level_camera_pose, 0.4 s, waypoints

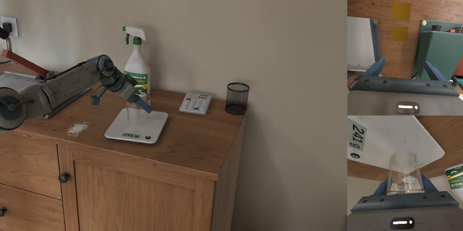R -83 565 1225, 59 72 37, -53 0 85, 79. L -853 489 1518, 0 100 0, -94 0 33, 110. Camera 1444, 2 44 90, 100 -4 0
R479641556559572537447500585079 L287622630500600500406500533110

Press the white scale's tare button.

R479642556558572537446500584110 L287622629
